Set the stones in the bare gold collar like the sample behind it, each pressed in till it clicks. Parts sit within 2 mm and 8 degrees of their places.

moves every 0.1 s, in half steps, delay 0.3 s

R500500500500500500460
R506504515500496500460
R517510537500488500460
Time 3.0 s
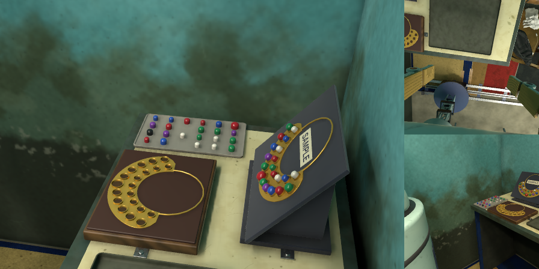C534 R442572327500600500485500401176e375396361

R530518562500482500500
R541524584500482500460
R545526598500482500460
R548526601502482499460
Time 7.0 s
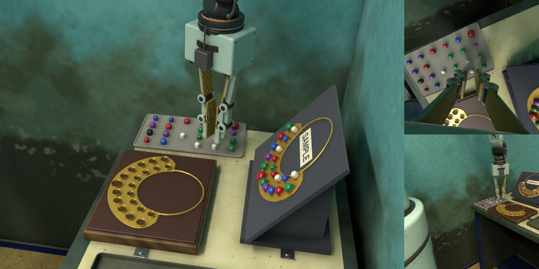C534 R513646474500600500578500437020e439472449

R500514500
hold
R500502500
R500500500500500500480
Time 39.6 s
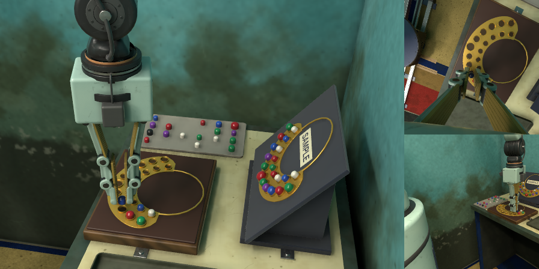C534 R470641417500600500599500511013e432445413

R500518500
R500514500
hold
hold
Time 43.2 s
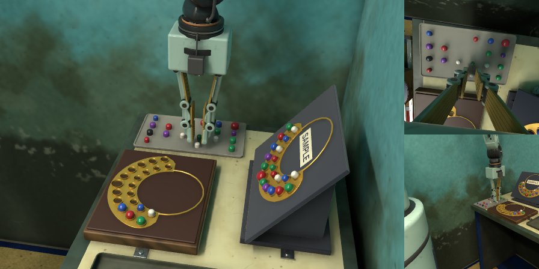C534 R504649477500600500599500485019e437471452

hold
R500500500500500500481
hold
hold
hold
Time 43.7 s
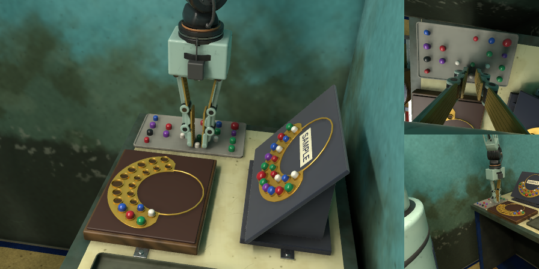C534 R504651477500600500599500485019e437472453

hold
hold
R500484500
R500458500
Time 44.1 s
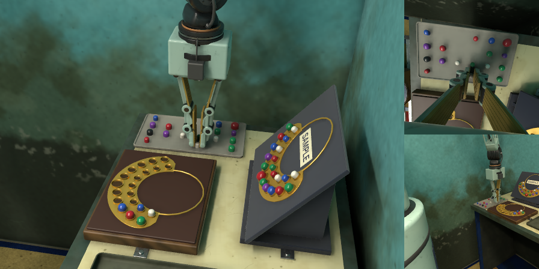C534 R504651477500600500599500485010e437472453

R492440486
R478442460
R464460431
R454478411
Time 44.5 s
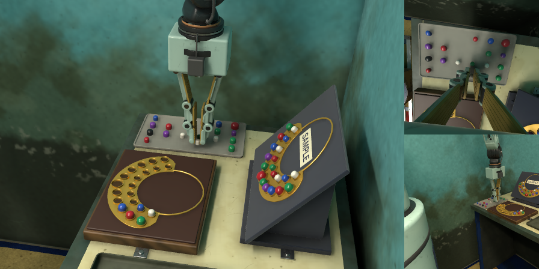C534 R504649477501600500599499485010e436469452

R449494402
R448500398
R448500398
R446500399
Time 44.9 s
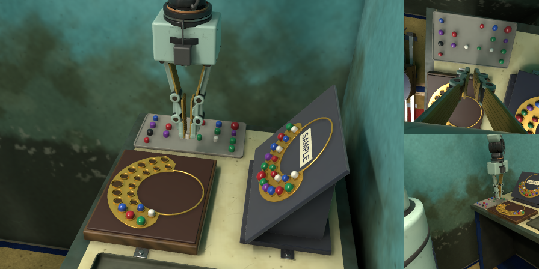C534 R497638464502600501599498485010e433456444

R447502401
R447504401
R456510411
R466512431
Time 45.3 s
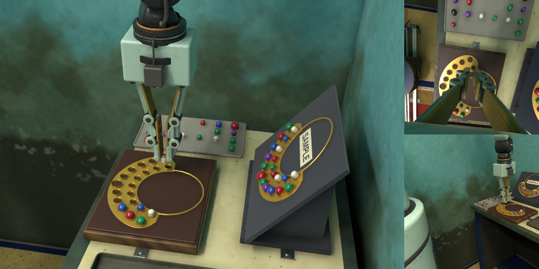C534 R485638443502600501599498485010e432448430

R478512459
R491508484
hold
hold
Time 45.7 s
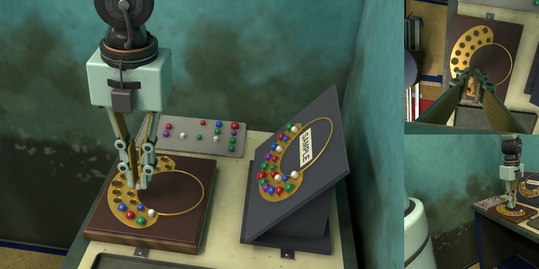C534 R476639426502600501599499485010e432445418

hold
R500512500
R500522500
R502522499
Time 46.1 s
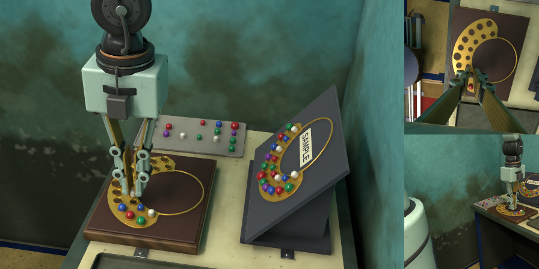C534 R474641422500600500599500485010e432446417

R500516500
R498516501500500500500
R500518500
R500516500
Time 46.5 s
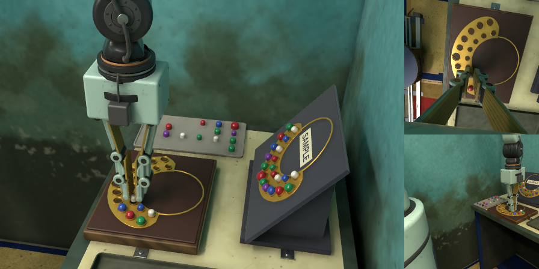C534 R475644422500600500599500485010e434449417

hold
hold
R500508500500500500510
R500502500500500500506
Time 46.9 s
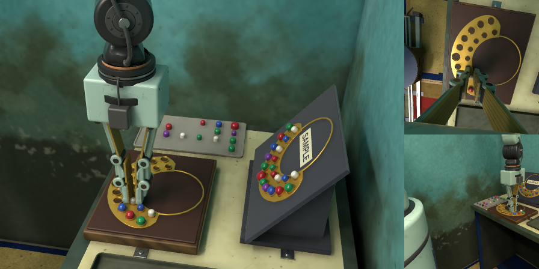C534 R474646422500600499599500485010e435450418

hold
R500500500
hold
R500496500
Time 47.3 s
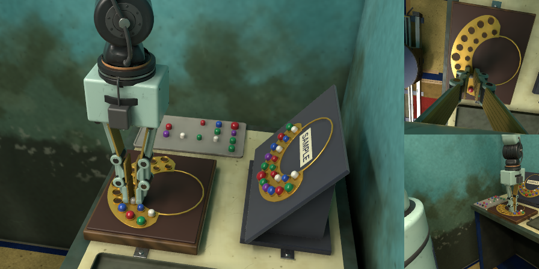C534 R474646422500600499599500484010e435450418

R500480500
R502464506500500500506
R505464532
R510476564
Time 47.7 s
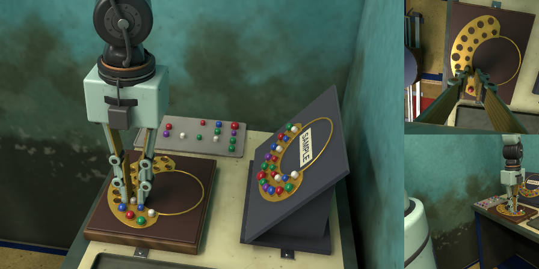C534 R474645422500600500599500485016e435450417

R515488589
R516494599
R517498601
R517500601
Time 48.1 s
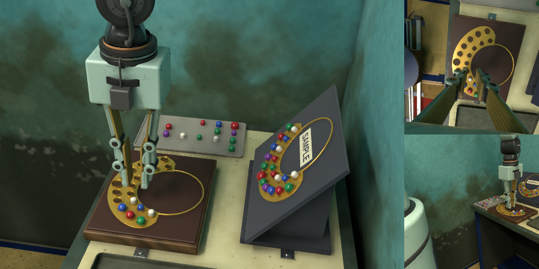C534 R476639429500600500599500485022e431445422

R517500601
R517502603
R515502604
R515504602
